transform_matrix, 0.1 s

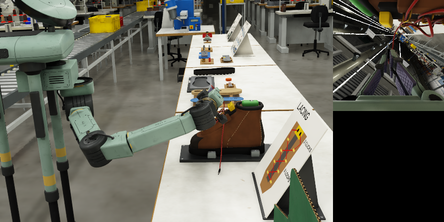R 744 -176 253, 34 94 6, -72 30 -63, 5. Base. Camera 463 -1659 647, 7 95 -29, 100 -8 -5
matrix: 0.610 -0.716 0.339 0.744 -0.170 0.300 0.939 -0.176 -0.774 -0.630 0.062 0.253; gripper: 0.005
base: 0.000 0.000 0.000

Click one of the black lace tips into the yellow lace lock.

matrix: 0.585 -0.707 0.398 0.760 -0.109 0.418 0.902 -0.168 -0.804 -0.571 0.167 0.244; gripper: 0.000
